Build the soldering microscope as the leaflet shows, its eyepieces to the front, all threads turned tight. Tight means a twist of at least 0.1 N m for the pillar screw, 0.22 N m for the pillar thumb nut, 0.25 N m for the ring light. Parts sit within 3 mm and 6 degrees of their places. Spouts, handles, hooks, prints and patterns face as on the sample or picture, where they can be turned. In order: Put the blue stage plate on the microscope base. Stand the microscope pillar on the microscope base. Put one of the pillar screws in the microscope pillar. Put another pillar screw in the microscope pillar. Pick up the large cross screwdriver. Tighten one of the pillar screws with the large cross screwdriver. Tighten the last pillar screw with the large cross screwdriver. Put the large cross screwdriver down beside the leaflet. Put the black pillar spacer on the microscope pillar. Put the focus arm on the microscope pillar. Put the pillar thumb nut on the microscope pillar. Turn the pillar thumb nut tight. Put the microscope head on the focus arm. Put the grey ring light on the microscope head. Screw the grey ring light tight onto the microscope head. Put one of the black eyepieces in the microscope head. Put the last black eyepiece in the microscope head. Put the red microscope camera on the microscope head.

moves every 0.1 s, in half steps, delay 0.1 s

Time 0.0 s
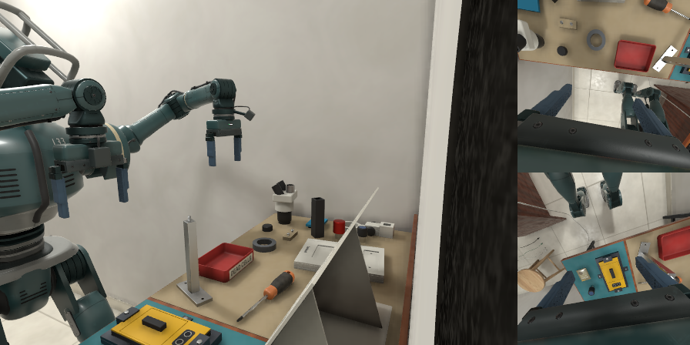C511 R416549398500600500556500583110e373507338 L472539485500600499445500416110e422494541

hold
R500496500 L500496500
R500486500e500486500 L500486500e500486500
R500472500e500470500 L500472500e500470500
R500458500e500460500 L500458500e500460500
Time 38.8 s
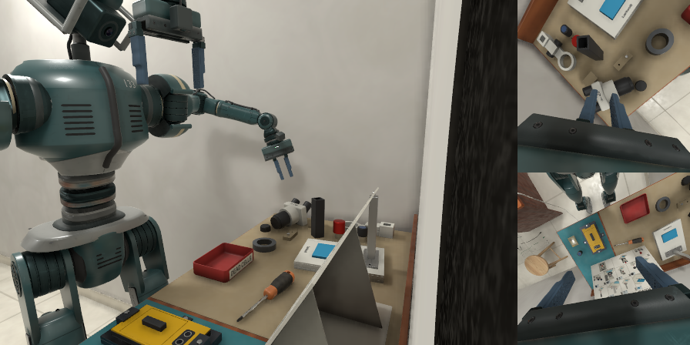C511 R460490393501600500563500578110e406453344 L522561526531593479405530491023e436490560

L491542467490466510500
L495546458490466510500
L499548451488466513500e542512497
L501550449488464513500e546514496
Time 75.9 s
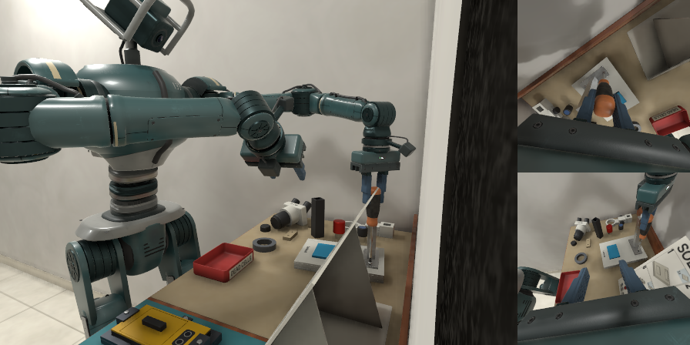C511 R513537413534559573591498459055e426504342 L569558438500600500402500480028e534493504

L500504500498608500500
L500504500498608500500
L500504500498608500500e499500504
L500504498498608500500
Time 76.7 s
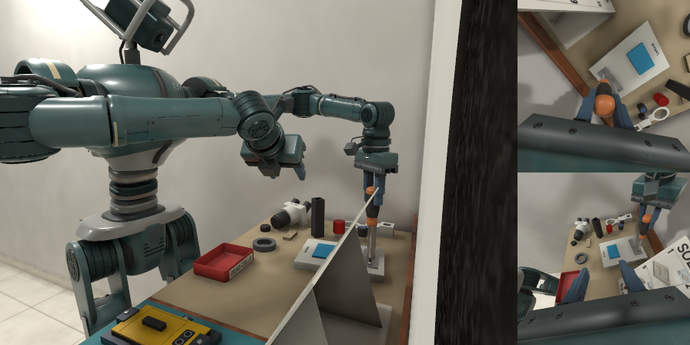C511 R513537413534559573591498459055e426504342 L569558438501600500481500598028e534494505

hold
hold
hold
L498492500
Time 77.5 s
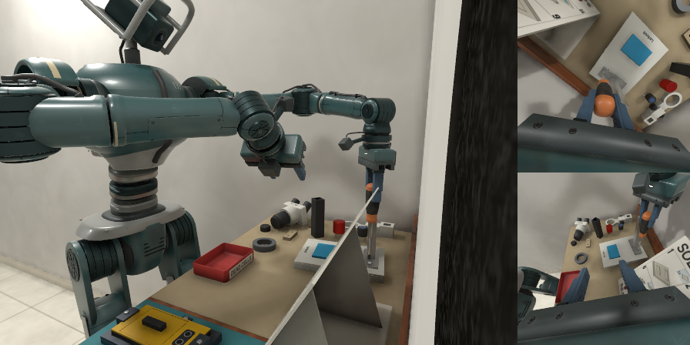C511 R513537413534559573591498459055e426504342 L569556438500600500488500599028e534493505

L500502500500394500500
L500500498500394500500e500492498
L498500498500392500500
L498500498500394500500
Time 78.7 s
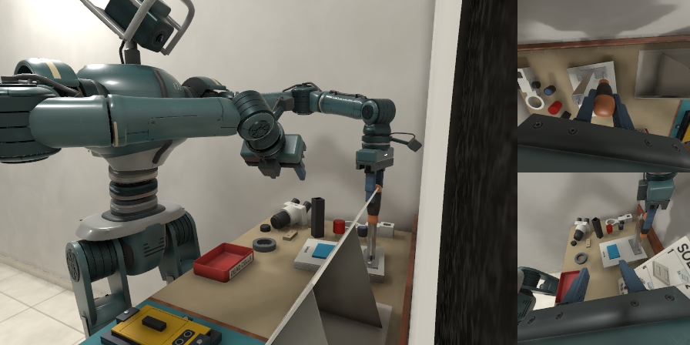C511 R513537413534559573591498459055e426504342 L569557438500600500438500421028e534492504

L500498500500394500500
L500500500500392500500e500494498
L502500500500394500500
L500500500500396500500
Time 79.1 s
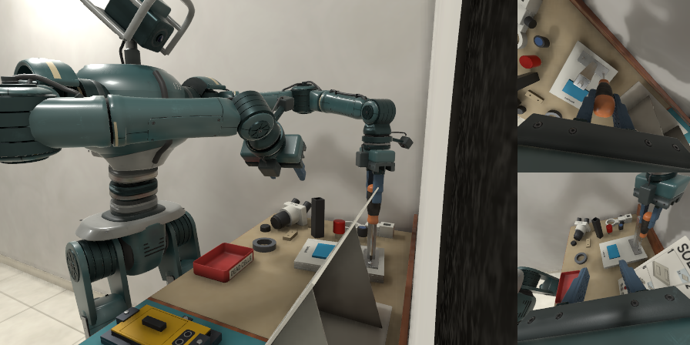C511 R513537413534559573591498459055e426504342 L569557438500600500512500401028e534491504

L500500500500396500500e500494498
L500500500500394500500
L502498500500392500500
L500500502500392500500
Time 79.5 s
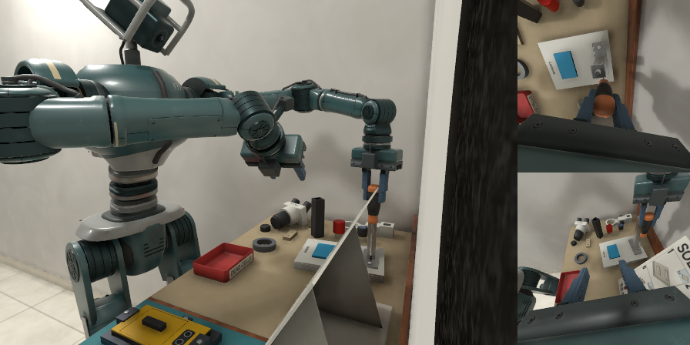C511 R513537413534559573591498459055e426504342 L569557438500600500578500438028e534490504

L500500502500400500500e500494500
L500500502500436500500
L500498500500476500500
hold
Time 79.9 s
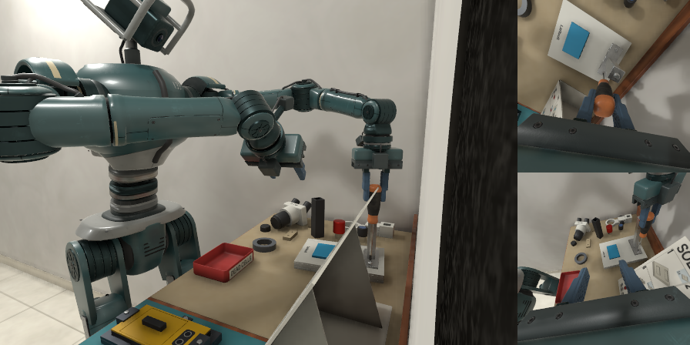C511 R513537413534559573591498459055e426504342 L570557438500600500600500491028e534489504

hold
L500500498
L499502496
L499508496
L500514498
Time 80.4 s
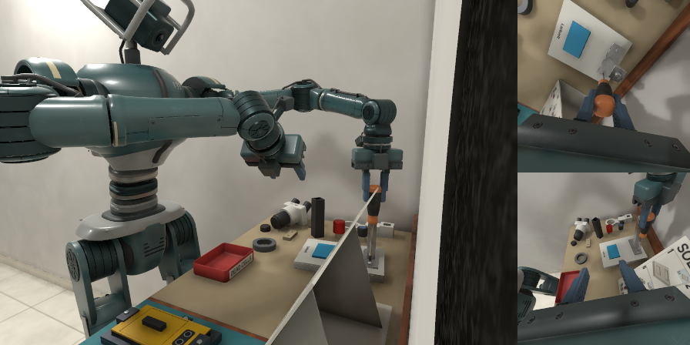C511 R513537413534559573591498459055e426504342 L569557438500600500600500491028e534490503

L500510502
L500504502500508500500
L501504504500544500500
L500504502500584500500e499502504
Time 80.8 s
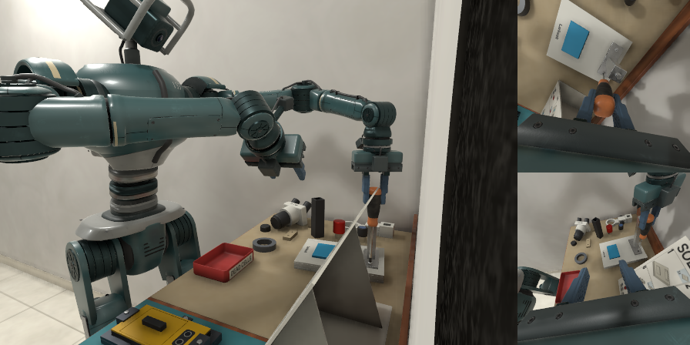C511 R513537413534559573591498459055e426504342 L569558438500600500597500478028e534491503

L500504502500602500500
L500504500500606500500
L500504500500608500500e500502500
L500504500500610500500
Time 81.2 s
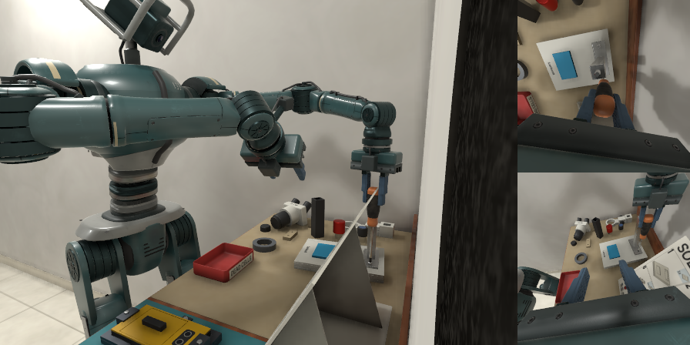C511 R513537413534559573591498459055e426504342 L569558438500600499563500422028e534491504

L500504500500608498500
L500504500500608498500
L502504502500608498500e500502502
L502504500500608498500
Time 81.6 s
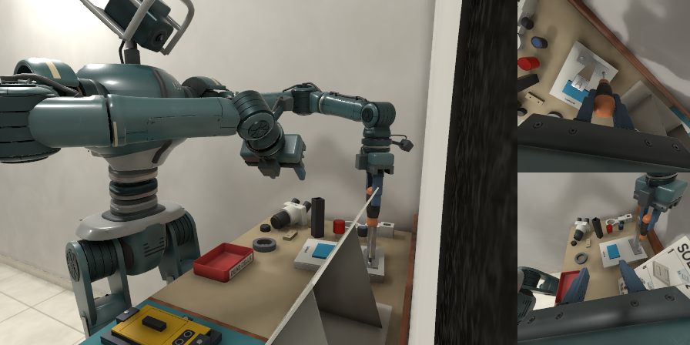C511 R513537413534559573591498459055e426504342 L569558438500600500490500401028e534492504

L502504500500608498500
L502504500498608498500e500500502
L502504500498610498500
L502504500498608498500
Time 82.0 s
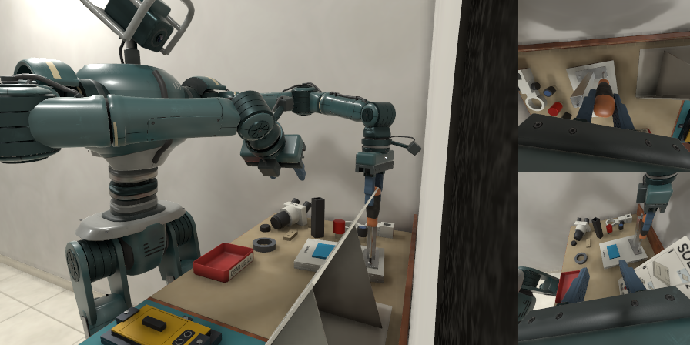C511 R513537413534559573591498459055e426504342 L569558438500600500422500437028e534492504

L502504500498608498500
L502504500498608500500e499502504
L500504498498608498500
L500504498498606498500
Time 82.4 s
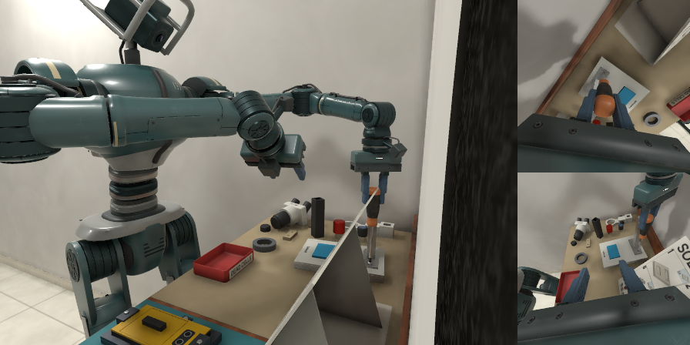C511 R513537413534559573591498459055e426504342 L569559438500600500401500511028e534493504

L502504498498606500500e500500500
L502504498498608500500
L500504498498608500500
L500504498498606500500
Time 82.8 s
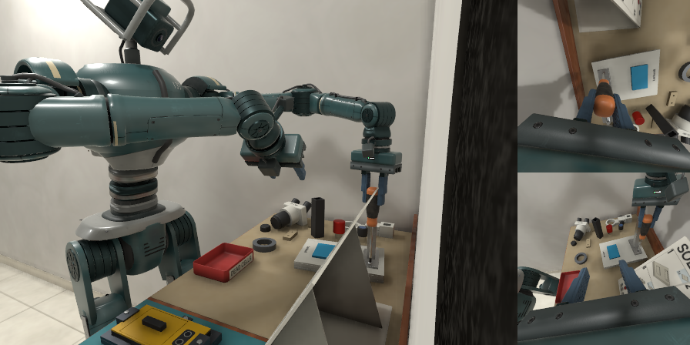C511 R513537413534559573591498459055e426504342 L569559438500600501437500578028e534493504

L500504500498608500500e500502502
L500504500498602500500
L500504500498566500500
hold
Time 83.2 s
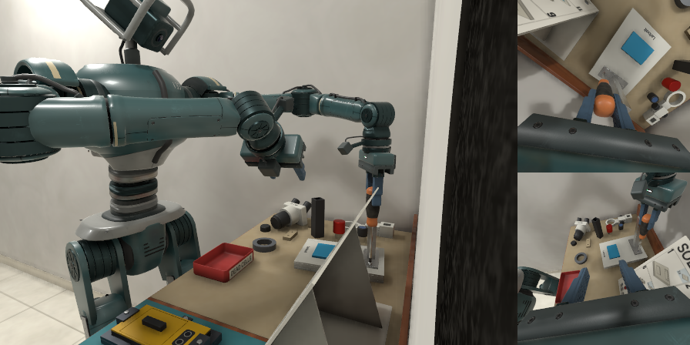C511 R513537413534559573591498459055e426504342 L569559438501600500505500600028e534494505

L500504500500506502500
hold
hold
L498494500
L498484500498492500500
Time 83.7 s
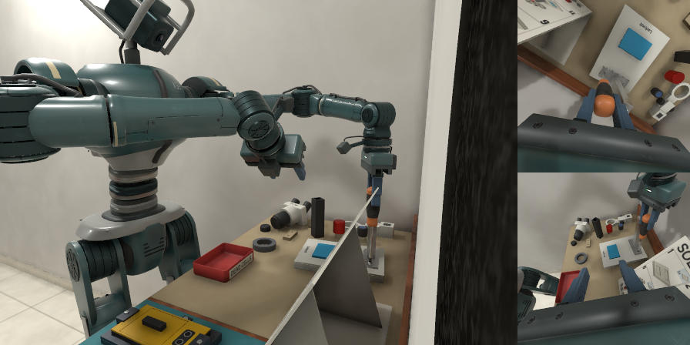C511 R513537413534559573591498459055e426504342 L569559438501600500510500600028e534494504

L498484500498456500500
L500492500500416500500e501492496
L500500500500398502500e500494498
L500502498500394500500
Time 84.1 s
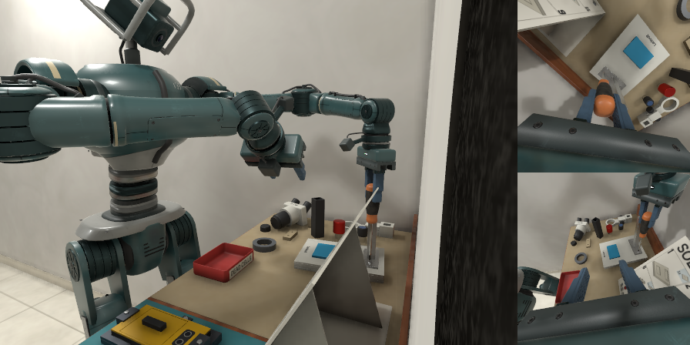C511 R513537413534559573591498459055e426504342 L569556438500600499479501598028e534493505

L498502500500394500500
L498500500500392500500e500496500
L500500500500392500500
L500500498500394500500
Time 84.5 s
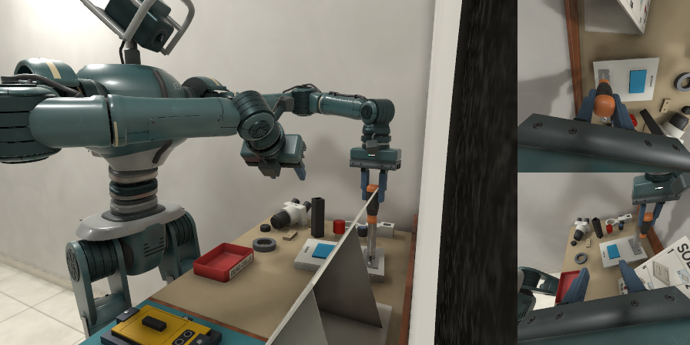C511 R513537413534559573591498459055e426504342 L569557438501600499416501554028e534493505

L500502498500394502500e501496494
L500502498500394502500
L502500500500392500500
L500498500500392500500e500498500
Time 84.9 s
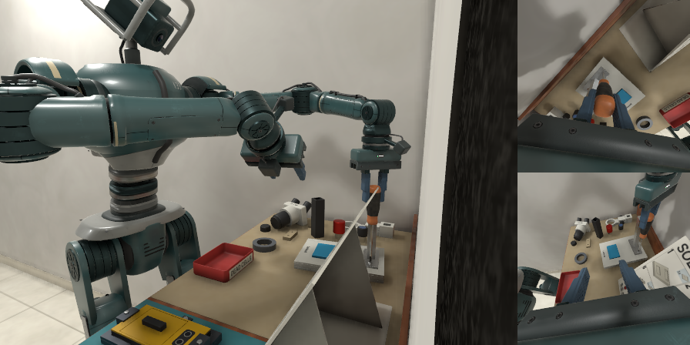C511 R513537413534559573591498459055e426504342 L569557438500600500402500479028e534492504

L500498500500394500500
L500498498500394500500e500492498
L500500498500392500500
L502500500500392500500
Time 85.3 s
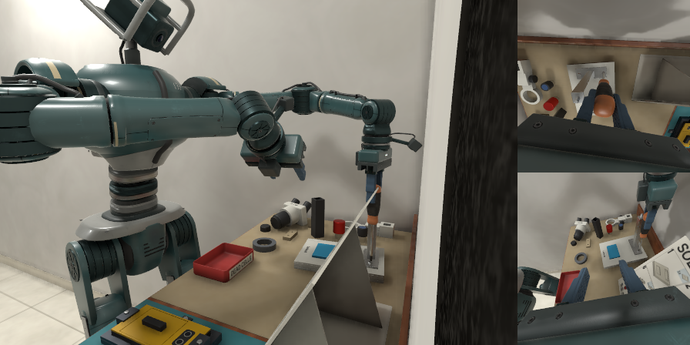C511 R513537413534559573591498459055e426504342 L569557438500600500445500416028e534491504

L502500500500394500500
L500500500500394500500e500492498
L500500500500394500500
L500498500500394500500
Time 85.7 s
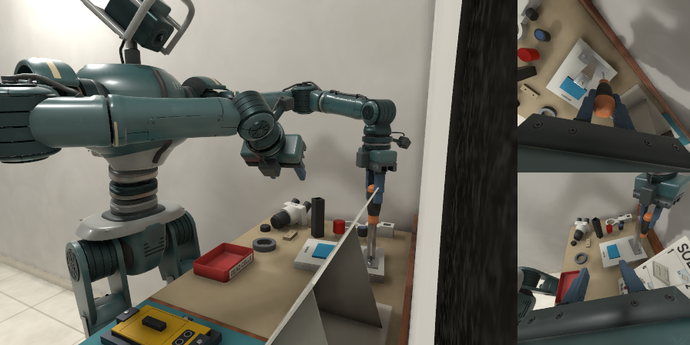C511 R513537413534559573591498459055e426504342 L569557438500600500521500402028e534491504

L500498502500392500500
L500500502500394500500e498492502
L500500502500394500500
L500498500500402500500
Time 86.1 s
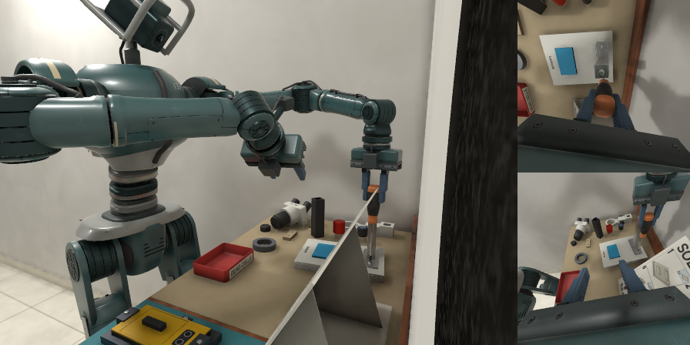C511 R513537413534559573591498459055e426504342 L569557438500600500584500446028e534490504

L500500500500438500500
L500500500500476500500
L500500500
hold
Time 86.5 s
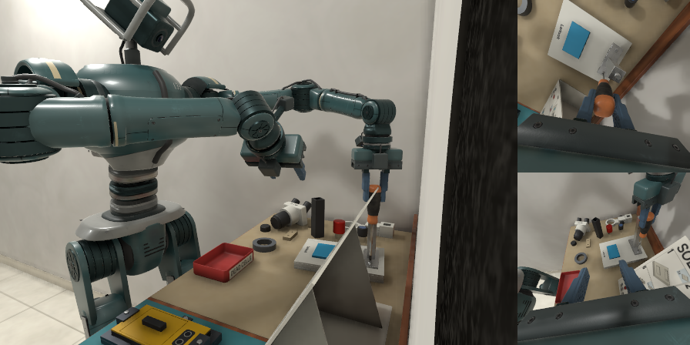C511 R513537413534559573591498459055e426504342 L569557438500600500600500491028e534490504

hold
L500500498
L499502496500502500500
L500508498
L500514500
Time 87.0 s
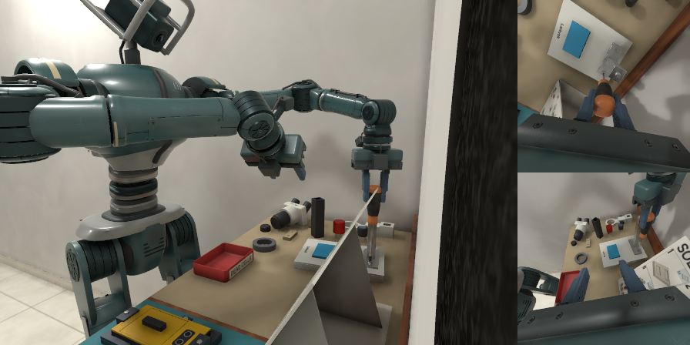C511 R513537413534559573591498459055e426504342 L569557437500600500600500490028e534490503

L500510502
L500504502500506500500
L501504504500544500500e500500502
L500504502500584500500
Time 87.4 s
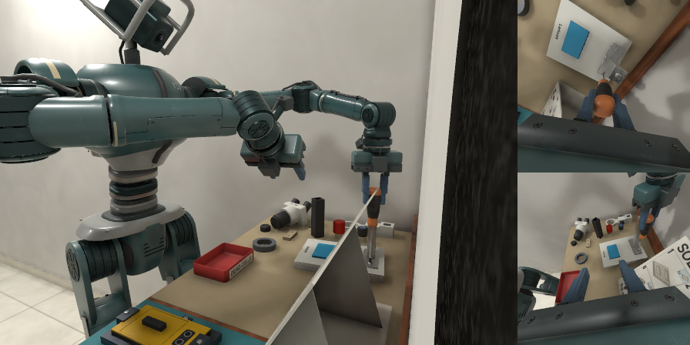C511 R513537413534559573591498459055e426504342 L569559438500600500599500485028e534491503

L500504502500604500500e500500500
L500504502500606500500
L502504500502606500500
L502504500502608500500
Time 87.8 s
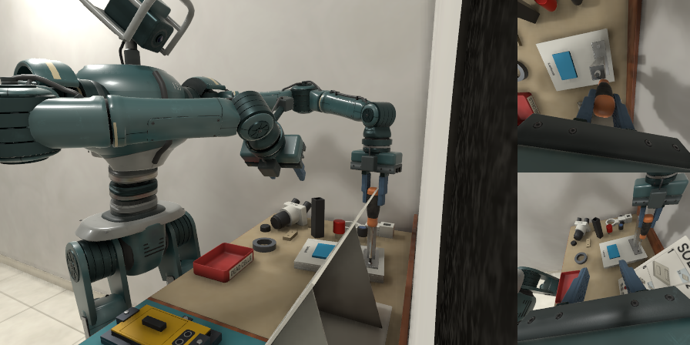C511 R513537413534559573591498459055e426504342 L569559438500600499563500422028e534491504

L500504502500608498500e502504500
L500504502500608498500
L502504502500608498500
L502504500500608498500e500498500
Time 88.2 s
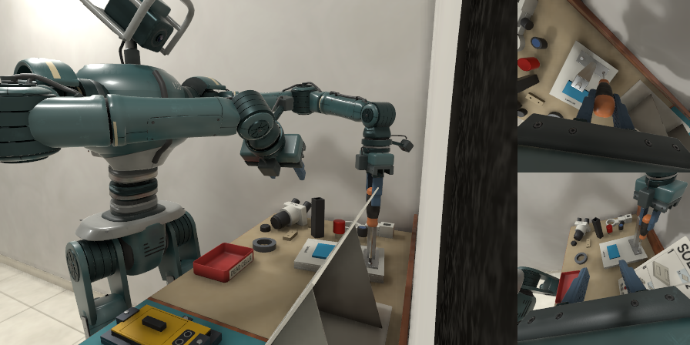C511 R513537413534559573591498459055e426504342 L569559438500600500490500401028e534492504

L502504500500608498500
L502504500500608498500
L502504500498606498500
L502504502498606500500e500502502
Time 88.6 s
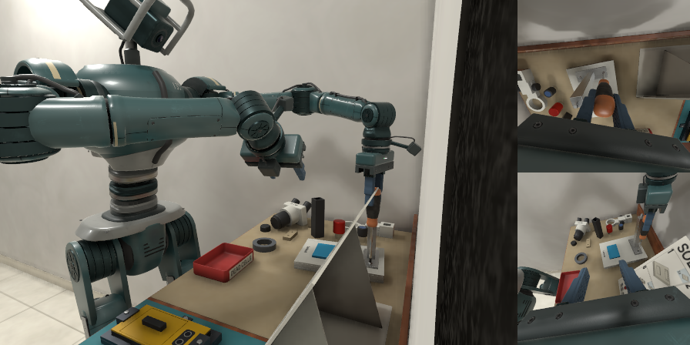C511 R513537413534559573591498459055e426504342 L569559438500600500422500437028e534492503

L502504500498608500500
L500504498498608498500
L500504500498608498500
L502504500498608500500e499500504
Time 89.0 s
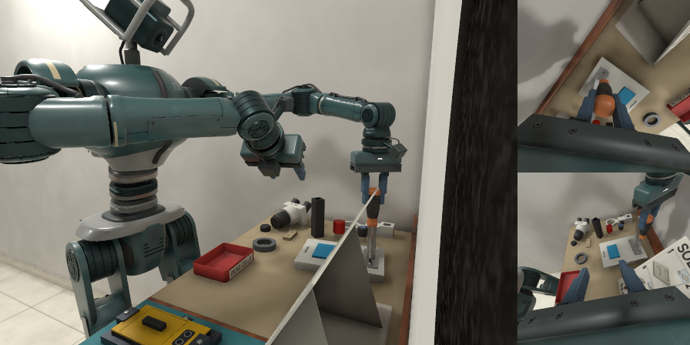C511 R513537413534559573591498459055e426504342 L569559438500600500401500511028e534493504

L502504498498606500500
L500504498498608500500
L500504498498606500500
L500504500498606500500e499500504
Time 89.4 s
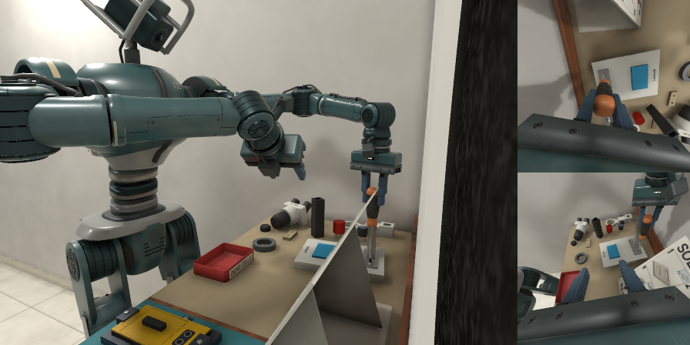C511 R513537413534559573591498459055e426504342 L569559438500600500437500578028e534494504

L500504500498608500500
L500504500498602500500
L500504498500566502500
hold
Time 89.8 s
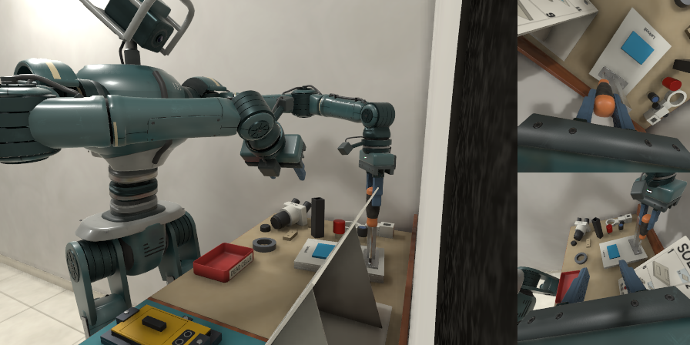C511 R513537413534559573591498459055e426504342 L569559438501600500506500600028e534494505

hold
hold
L498494500
L498484500498492500500
L498484500498456500500e500488502
